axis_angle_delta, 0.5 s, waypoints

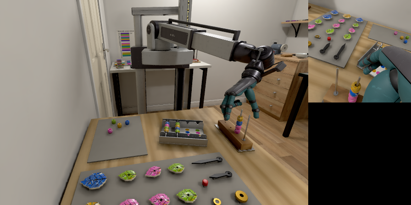R 747 268 101, 42 6 -90, 14 -99 -1, 91, tips 15 -8 123, 23 102 120, 5 95 124, -9 32 75, -18 31 66. Camera 1247 -14 372, -92 -3 -40, -2 100 -2

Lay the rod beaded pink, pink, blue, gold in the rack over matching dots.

position: 0.0 0.0 2.1; rotation: -0.70 0.21 0.68 0.4; gripper: 8.2; thumb: 0.0 0.7 -0.1; index: 0.0 -0.6 0.2; middle: 0.1 -0.4 -0.1; ring: 0.0 -0.1 0.2; little: 0.0 0.1 0.5
